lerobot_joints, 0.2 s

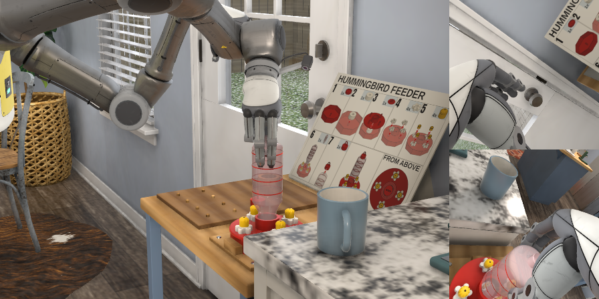R joints 97 60 -103 105 95 -102 170, 616 -352 185, 0 0 -100, -36 -93 0, 50, tips 13 17 134, 26 83 135, 7 83 135, -11 47 60. L joints 54 1 -1 105 -17 -111 -2, 698 212 312, 18 27 -95, -98 3 -18, 104, tips 9 10 133, 25 -112 135, 6 -113 135, -11 -113 131. Torso joints 725. Base. Camera 280 -1519 508, 21 95 -25, 98 -22 -1
{"right_j1.pos": 97.0, "right_j2.pos": 60.4, "right_j3.pos": -103.4, "right_j4.pos": 104.7, "right_j5.pos": 94.8, "right_j6.pos": -102.1, "right_j7.pos": 169.8, "right_grip.pos": 49, "right_thumb_x.pos": 13.1, "right_thumb_y.pos": 16.8, "right_thumb_z.pos": 133.8, "right_index_x.pos": 26.0, "right_index_y.pos": 83.4, "right_index_z.pos": 135.3, "right_middle_x.pos": 6.9, "right_middle_y.pos": 83.5, "right_middle_z.pos": 135.1, "right_ring_x.pos": -10.8, "right_ring_y.pos": 46.7, "right_ring_z.pos": 60.4, "left_j1.pos": 54.2, "left_j2.pos": 1.1, "left_j3.pos": -0.5, "left_j4.pos": 105.3, "left_j5.pos": -16.7, "left_j6.pos": -111.3, "left_j7.pos": -1.8, "left_grip.pos": 100, "left_thumb_x.pos": 8.8, "left_thumb_y.pos": 9.9, "left_thumb_z.pos": 133.1, "left_index_x.pos": 24.9, "left_index_y.pos": -112.5, "left_index_z.pos": 134.8, "left_middle_x.pos": 6.5, "left_middle_y.pos": -112.5, "left_middle_z.pos": 135.3, "left_ring_x.pos": -11.4, "left_ring_y.pos": -113.2, "left_ring_z.pos": 131.3, "t1.pos": 724.9, "forward.pos": 0.0, "left.pos": 0.0, "turn_left.pos": 0.0}

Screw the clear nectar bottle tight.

{"right_j1.pos": 98.0, "right_j2.pos": 60.2, "right_j3.pos": -104.8, "right_j4.pos": 104.6, "right_j5.pos": 95.3, "right_j6.pos": -101.3, "right_j7.pos": 169.5, "right_grip.pos": 36, "right_thumb_x.pos": 13.1, "right_thumb_y.pos": 16.8, "right_thumb_z.pos": 133.8, "right_index_x.pos": 26.0, "right_index_y.pos": 83.4, "right_index_z.pos": 135.3, "right_middle_x.pos": 6.9, "right_middle_y.pos": 83.5, "right_middle_z.pos": 135.1, "right_ring_x.pos": -10.8, "right_ring_y.pos": 46.7, "right_ring_z.pos": 60.4, "left_j1.pos": 54.2, "left_j2.pos": 1.1, "left_j3.pos": -0.5, "left_j4.pos": 105.4, "left_j5.pos": -16.7, "left_j6.pos": -111.3, "left_j7.pos": -1.8, "left_grip.pos": 100, "left_thumb_x.pos": 8.8, "left_thumb_y.pos": 9.9, "left_thumb_z.pos": 133.1, "left_index_x.pos": 24.9, "left_index_y.pos": -112.5, "left_index_z.pos": 134.8, "left_middle_x.pos": 6.5, "left_middle_y.pos": -112.5, "left_middle_z.pos": 135.3, "left_ring_x.pos": -11.4, "left_ring_y.pos": -113.2, "left_ring_z.pos": 131.3, "t1.pos": 725.0, "forward.pos": 0.0, "left.pos": 0.1, "turn_left.pos": 0.0}
